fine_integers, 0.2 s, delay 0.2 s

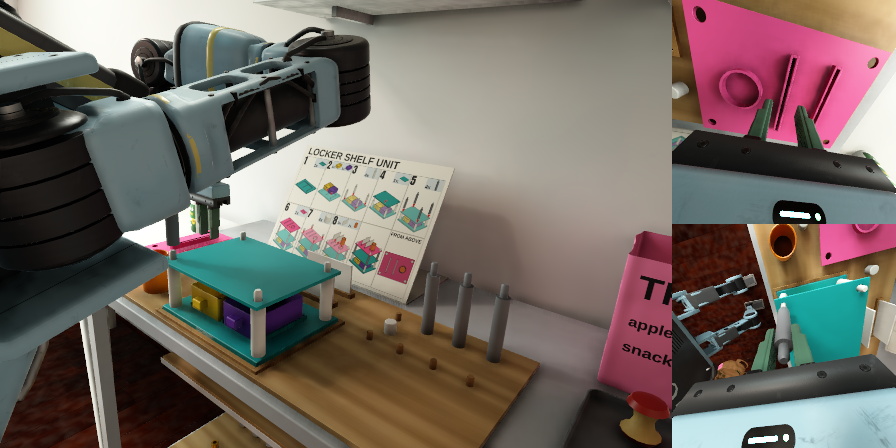R 351 50 229, 0 0 -100, 100 -2 0, 21. L 560 239 73, 0 0 -100, 2 100 0, 32. Base. Camera -61 -621 417, 76 58 -29, 62 -78 5
35057,5026,22933,-22425,-21980,-53,2098,55981,23891,7328,348,31381,-2,3201,0,0,0

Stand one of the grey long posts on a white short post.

35194,5461,20574,-22416,-21984,-53,1204,56012,23876,7308,348,31384,-3,3201,10,5,2
